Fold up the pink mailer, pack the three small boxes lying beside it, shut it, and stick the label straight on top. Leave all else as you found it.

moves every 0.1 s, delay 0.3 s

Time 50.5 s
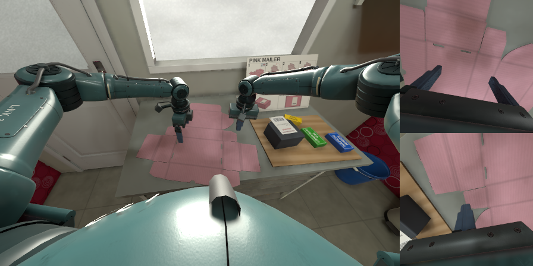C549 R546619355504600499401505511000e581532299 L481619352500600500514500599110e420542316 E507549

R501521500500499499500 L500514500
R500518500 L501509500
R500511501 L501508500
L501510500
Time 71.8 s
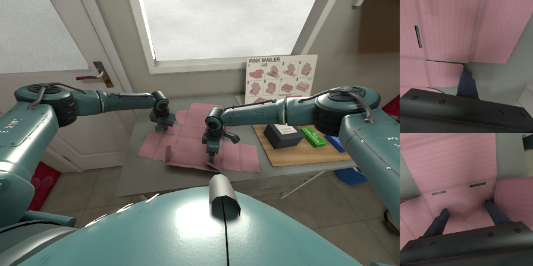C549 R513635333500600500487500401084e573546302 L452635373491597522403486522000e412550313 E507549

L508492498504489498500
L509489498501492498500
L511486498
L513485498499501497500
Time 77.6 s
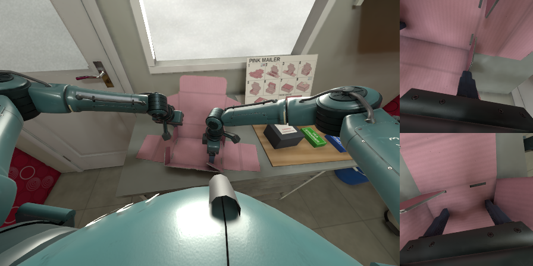C549 R513635333499600500490500401084e574546302 L470614359508587548401501515000e401541308 E507549

L498519501
L498520503
hold
hold
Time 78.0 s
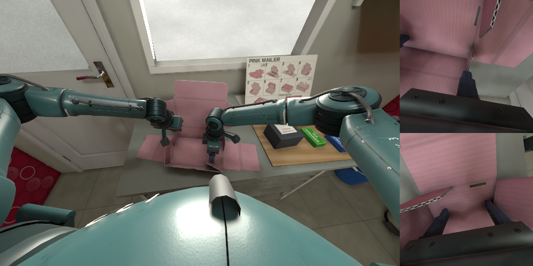C549 R513635333499600500490500401084e574546303 L470615354508588546401501515000e399542307 E507549

L498518506
hold
R504517499
R504510499
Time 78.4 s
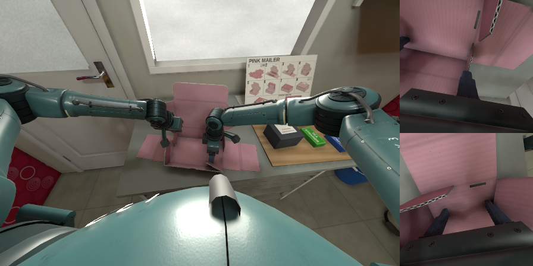C549 R513635333499600500489500401084e574547303 L470616354508589546401501515000e399542307 E507549

R504502498500501499506
R503491499501500499500
R501479500503500499500
R498467499504500500500
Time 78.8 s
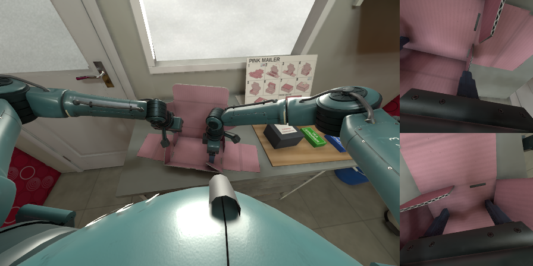C549 R514634333499600500488500401084e574546302 L470616353508589546401501515000e399542307 E507549

R499459499504500500500e508471498
R501456497504500500500e509466496
R503459492504501499506e511470494
R512472482504501499500e518477491
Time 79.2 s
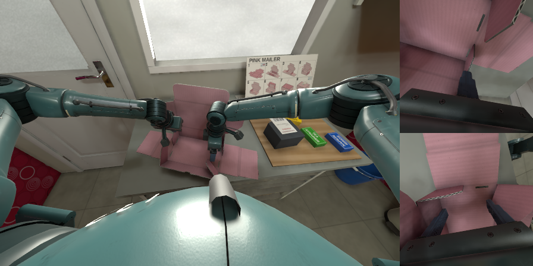C549 R514623331500600505488505401090e577540302 L470616354508588546401501515000e399542306 E507549

R520487472504500499500
R522497470503500499500
R518500475503500500500
R510501486
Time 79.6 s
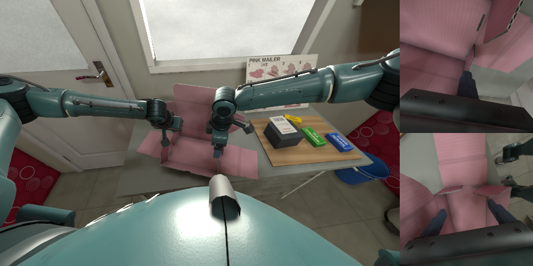C549 R518608325502599512487512402096e583527299 L470616354508588547401501515000e399542306 E507549

hold
R500502502
R500502502
hold
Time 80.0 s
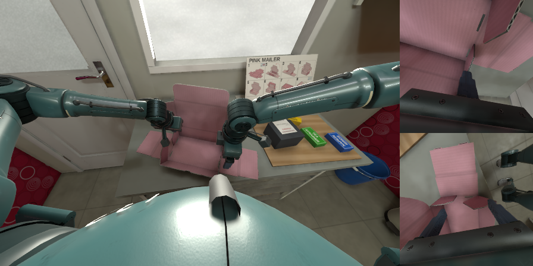C549 R524607315501599516488516402096e592524294 L470616354508588547401501515000e399542306 E507549

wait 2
R500502504
hold
R499502502
hold
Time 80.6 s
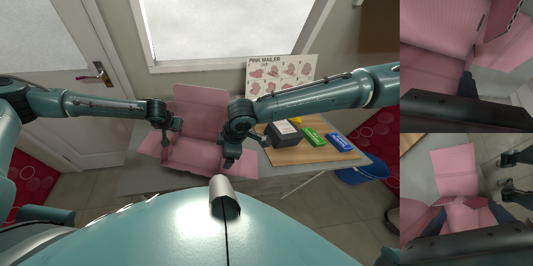C549 R524607315502599516488516402096e592524294 L470616354508588547401501515000e399542306 E507549

hold
R493503494500505500500 L498517501
R487507488500510500500 L498519501
R488517491499509500500
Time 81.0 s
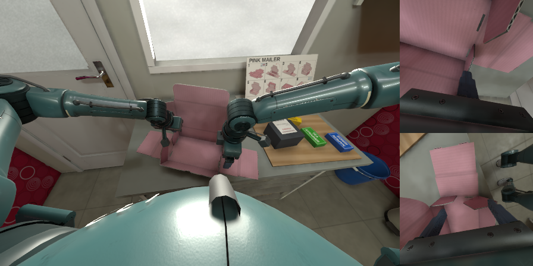C549 R524607316502599516488516402096e592524294 L470616354508588547401501515000e399542306 E507549

R494525499499505500500
R500517513e493508504 L498519501497500501500
R505504525500501500500
R507500529499501500500
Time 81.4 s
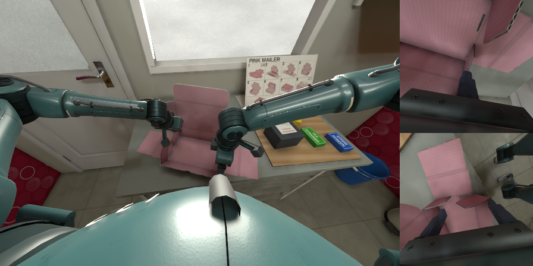C549 R520612312503599515477516404096e587527297 L470616354508588547401501515000e400542307 E507549

R508504530498500500500
R507508528496500501500
R506511523495500501500
R505511516494500501500
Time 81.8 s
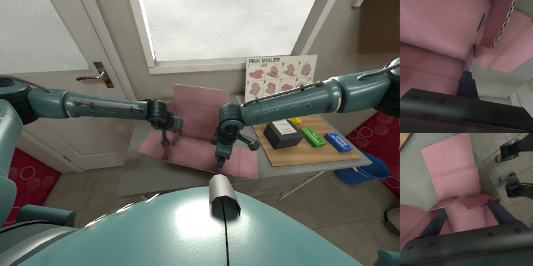C549 R522614321503599514475514404096e587529298 L470617355508588547401501515000e400543307 E507549

R503510510495500501500
R502510506497500501500
R501511503498499500500
R501513501498499500500
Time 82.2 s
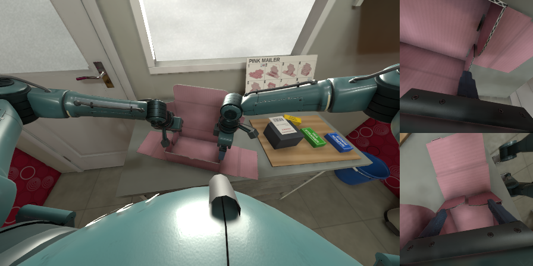C549 R524616329501600504475505403096e587533298 L470617354508588547401501515000e400543307 E507549

R501515501499500499500
R501515501499500499500
hold
hold
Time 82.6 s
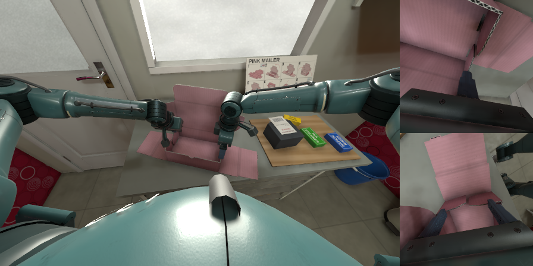C549 R524617330499600501475500403096e587535299 L470617355508588547401501515000e400543307 E507549

R501516501 L498512501
R501516501499500500500 L497504500496500501500
L492493500493501503500
L485483502491502505500
L470486504490503506500
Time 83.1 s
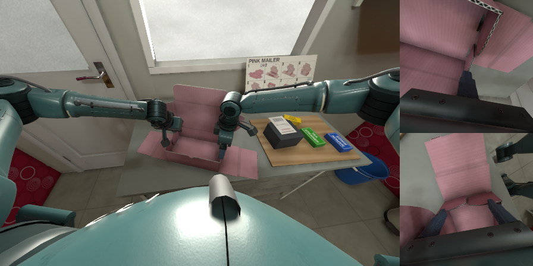C549 R524617330500600500475500403096e586535299 L470617354508588546401501515000e400543307 E507549

L455498503488504506500e482489485
L449508505487504506500
L451514509487504507500
L454522512487503507500
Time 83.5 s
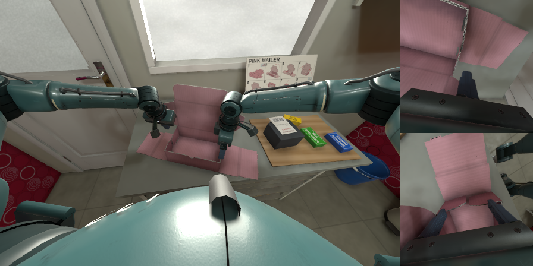C549 R524617330500600500475500403096e586535298 L460611354503594534402496519000e396538304 E507549

L457527515487503506500
L461530516488504506500
L467530515490504506500
L478529511493502504500e512511509
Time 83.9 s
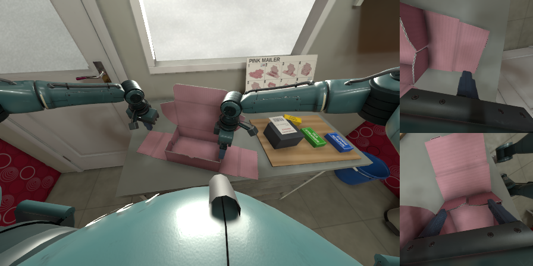C549 R524617330500600500475500403096e587535298 L438618358495599515404491525000e391538300 E507549

Re497506501 L489528507496501502500e511509507
L496524504
L499520502
L500513502
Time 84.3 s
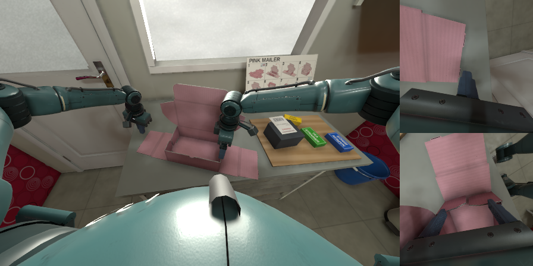C549 R524617330500600500475500403096e587535298 L426630362489599502405489530000e396543304 E507549

hold
hold
hold
hold
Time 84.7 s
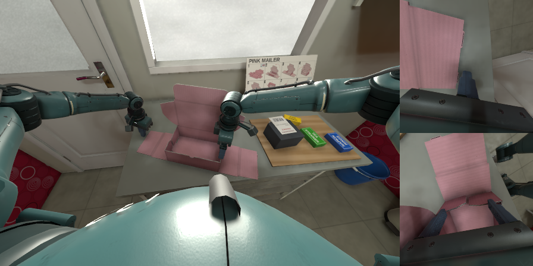C549 R524617330500600500475500403096e586534299 L425635363488599502406488531000e398547306 E507549

L504506501
L507504501
L510504500
L511504500
L508504500
L505504501501501499500
L505503501507502497500
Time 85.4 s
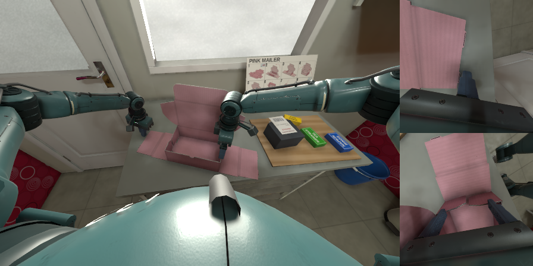C549 R524617330500600500475500403096e586534298 L426635363488599502406487531000e399546306 E507549

L505502501514502494500
L504501501517503493500
L504501501518503493500
L504500501518502493500
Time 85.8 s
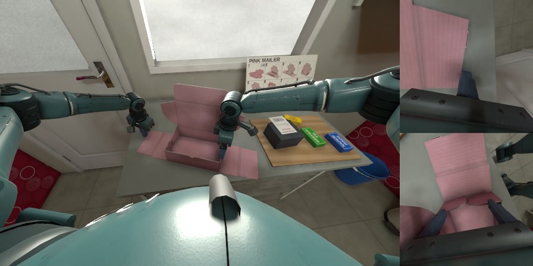C549 R524617330500600500475500403096e586534298 L427635363488599507406487531000e397546304 E507549

L505498501516500493500
L506496500510494495500
L507493499504490496500e498498498
L507491499499493491500e496494496
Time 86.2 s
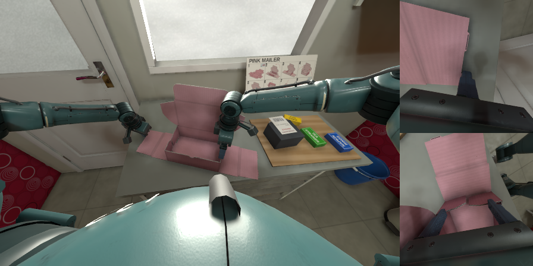C549 R524617330500600500475500403096e586534298 L427635363497594534406486530000e387546295 E507549

L508490500497498484500
L511491499496500481500
L514491498496500480500
L518492497496501480500
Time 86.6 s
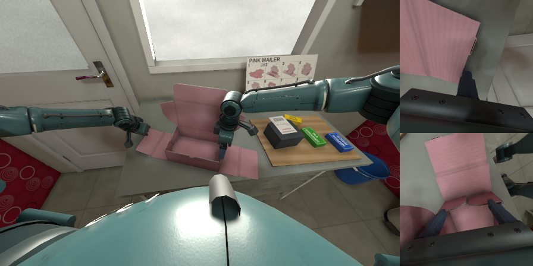C549 R524617330500600500475500403096e586534298 L428631362500591542402492518000e383545292 E507549

L522493496496501480500
L526494495496501481500
L529496494496502481500
L525496496496502482500
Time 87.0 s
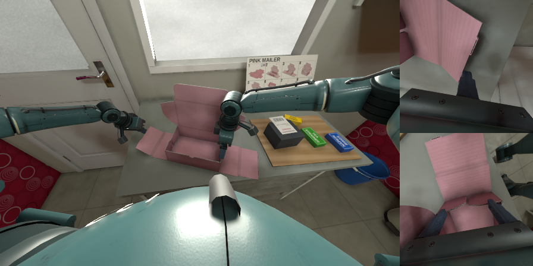C549 R524617330500600500475500403096e587534298 L430627362525589539403520517000e379545286 E507549

L523499496496502484500
L520511497497502490500
L519522497498503496500
L519534496499505499500
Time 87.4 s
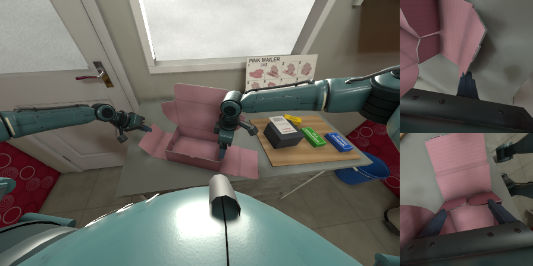C549 R524617330500600501475501403096e586534298 L439623360549580534413545517000e378547284 E507549

L517543494499505499500e512516514
R500503504499500500500 L500504504499500500500
L500504504498499501500
hold
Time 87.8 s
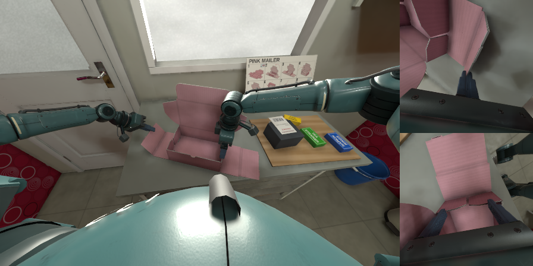C548 R525617331501600501475501403096e586534299 L442623362556576533417553519000e379550286 E507549

L501505499499499502500
hold
L500501501500500500500
hold
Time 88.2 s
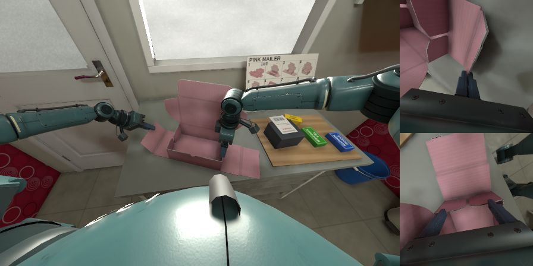C549 R525616330502600500474500403096e586533298 L442622361558574533419555520002e379549284 E507549

hold
hold
hold
R499507499 L499501501499499500512
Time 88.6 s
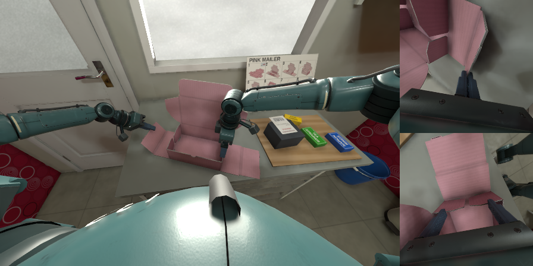C549 R525616330501600500474501403096e587534298 L442622361559574532419555521002e379549284 E507549

R500510499
R500513498
R501516497 L499501500500500501500
L491495497499499502500
L482490493498499503486
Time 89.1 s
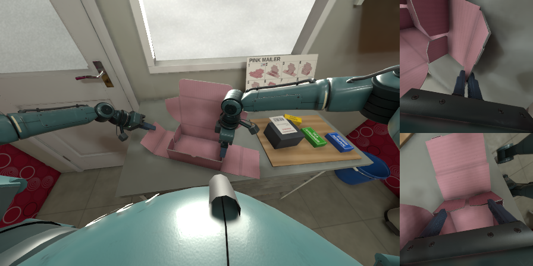C549 R525616331501600501474501403095e587534298 L442622362559574532419555520012e379549284 E507549

L482493494497501507500
L486500497496503512500
L491504500495504515500
L492507501494504517500
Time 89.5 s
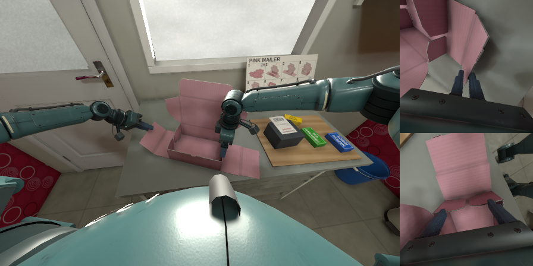C549 R525616331501600501474501403095e587534298 L438620360556576532417553519012e377547282 E507549

L491508501494503517500
L492508501494503517500
L492508501494504517500
L492508501493504517500
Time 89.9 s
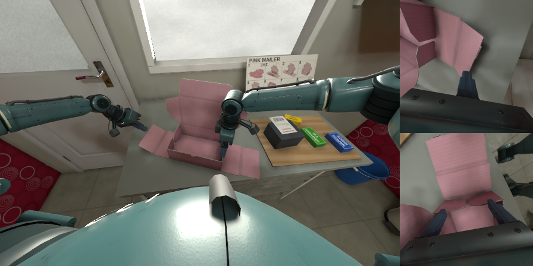C549 R525616331501600501474501403095e587534298 L433620359540588524409536520000e379545285 E507549

L493507501494504517500
L493508501494504517500e516494518
L493508501494503516500e518495519
L494508501494503515500e518496517
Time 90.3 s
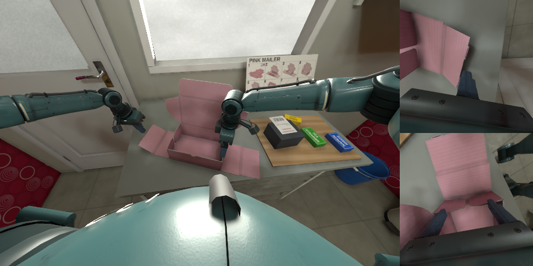C549 R525616331501600501474501403095e587534298 L430623359517598513404514523000e384543292 E507549

L496514501496503512500
L497521501497502508500
L498523500
L500520501
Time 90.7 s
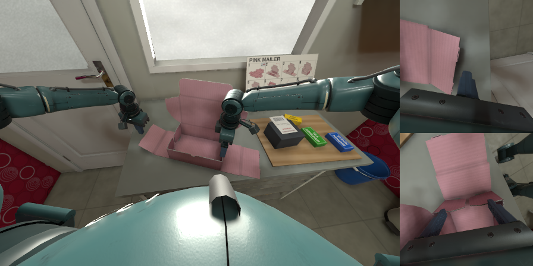C549 R525616331501600501474501403095e587534298 L427626358493600505404492528000e392541300 E507549

L501512501
L501505501
hold
hold
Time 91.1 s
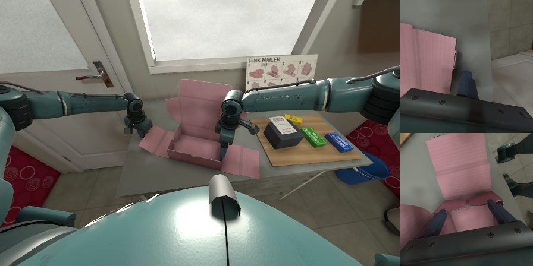C549 R525617331501600501474501403095e587534298 L426635358486599502406486530000e396545304 E507549

hold
L504498506504499493500
R501517497 L507492509508499487500
L507488506509497485500
L508488502509496485500
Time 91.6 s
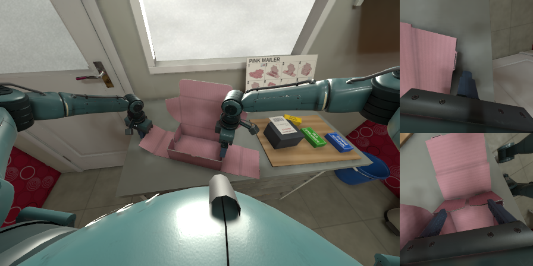C549 R525617331501600501474501403095e587534298 L426635359487599503405487530000e396545304 E507549

L508491500510495485500
L508494499510494486500
L509495498509494486500
L510495498508494486500
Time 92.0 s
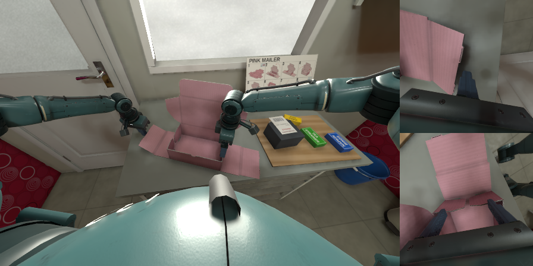C549 R525617331501600501474501403095e587534298 L429630360509598518403505525000e388545296 E507549

L511493498507496487500
L514493497504498488500
L517494495500499486500
L519494496497500484500
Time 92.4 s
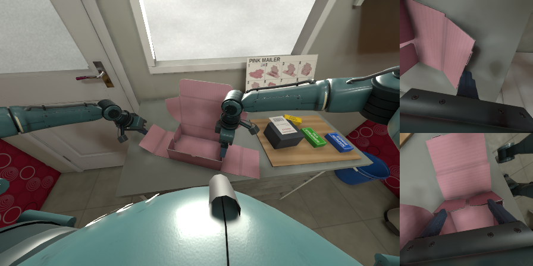C549 R525617331501600501474502403095e587534298 L433627359527591533404522517000e380545287 E507549

L519496496496502484500
L519497497497502485500
L512499499498501491500
hold
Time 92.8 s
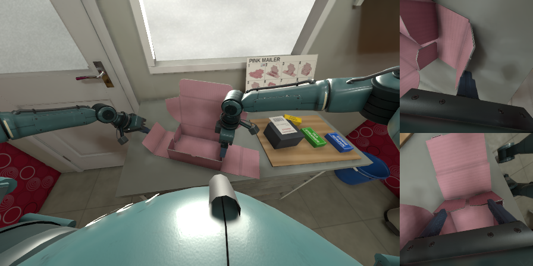C549 R525617331501600501474502403095e587534298 L440623357545583533411542516000e377546283 E507549

hold
hold
L506511504500502499500e505502508
L510520507501504499500
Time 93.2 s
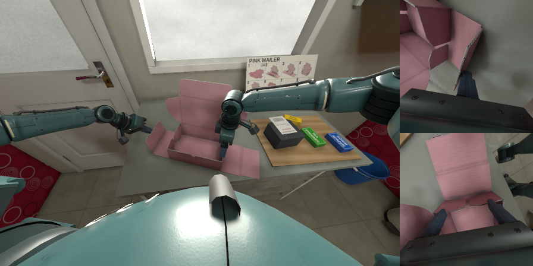C549 R525617331501600501474502403095e587534298 L444622356555578531416552516000e377548282 E507549

L511526507501504499500
L509527505
L507518505499501500500
L508506505
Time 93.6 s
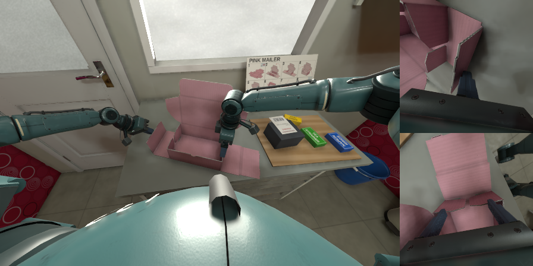C549 R525616331501600501474502403095e587534298 L446627358557577530418553520000e379549285 E507549

L510496505500501501500
L511489504500501502500
L513483502500501503500
R501517496497499500500 L515481499500501502510
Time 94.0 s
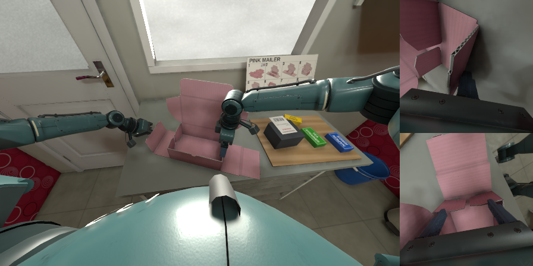C549 R526616331501600501474502403095e587534298 L448632359557577529418553521000e382553288 E507549

L517481497500501501509
L518483497500500501522
L520487497e504490507
L521489497499500500524
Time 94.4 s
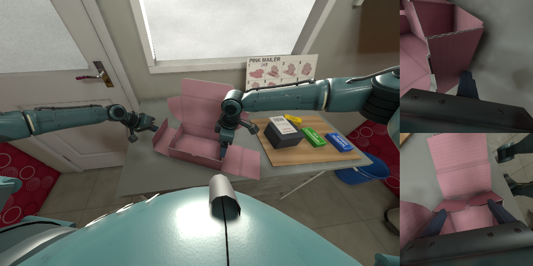C549 R525616331501600501474501403095e587534298 L452623360555578530416550522002e382549289 E507549

L521491497
L521493497500500500517
L520493498500500499500
R502516496498499500507 L519492498499500498509
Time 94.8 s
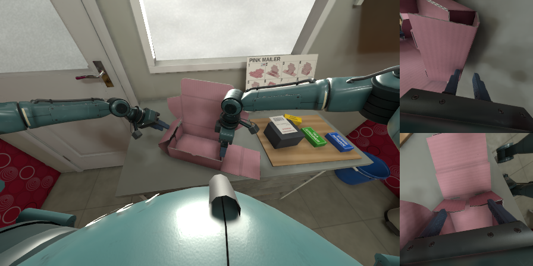C549 R525616331501600501474501403095e587534298 L459616358555578529416550521035e383545291 E507549

R502513495 L521497497500500500500
R501511494 L523505496501500503500
R501511494 L520513496501500507500e516496517
L515518497502500510500e518495518
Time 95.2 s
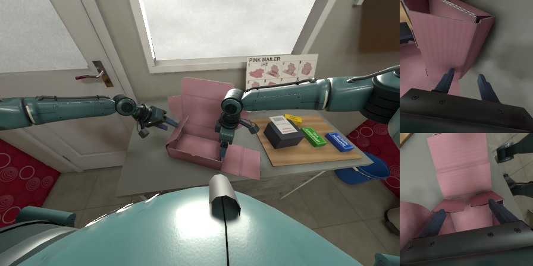C549 R525616331501600501474501403102e587534298 L468612356556577529417552521054e385543293 E507549

L509520498503500512500
L504520499503500514496
L500520500503500515500
L499520501504500516490
